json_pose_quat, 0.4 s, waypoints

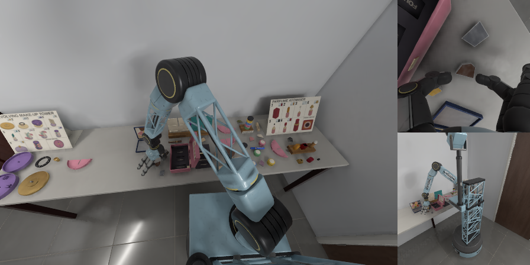R 472 473 826, -9 10 -99, -62 77 13, 48, tips 0 -37 158, 30 125 157, 0 35 160, -30 125 157. Base. Camera 16 200 1703, 63 -3 -78, -5 -100 0
{"arm": {"position": [0.472, 0.473, 0.826], "rotation": [0.025, 0.333, -0.941, -0.060], "gripper": 0.048, "thumb": [0.000, -0.037, 0.158], "index": [0.030, 0.125, 0.157], "middle": [0.000, 0.035, 0.160], "ring": [-0.030, 0.125, 0.157]}, "base": [0.000, 0.000, 0.000]}

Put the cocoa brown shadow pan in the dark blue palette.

{"arm": {"position": [0.467, 0.475, 0.813], "gripper": 0.049, "thumb": [0.000, -0.037, 0.159], "index": [0.030, 0.124, 0.157], "ring": [-0.030, 0.124, 0.157]}}
